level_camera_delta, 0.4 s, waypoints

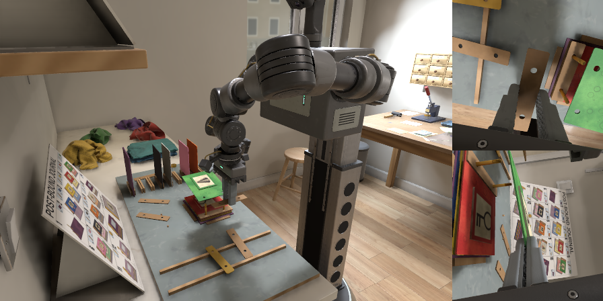R -67 445 935, -46 8 -89, 7 -99 -12, 1. L 4 440 741, 0 100 0, -47 0 88, 23. Base. Camera 1371, 0 36 93, 100 1 0

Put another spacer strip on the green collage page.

R502507496501500500499 L500500500500500500477 B500500500
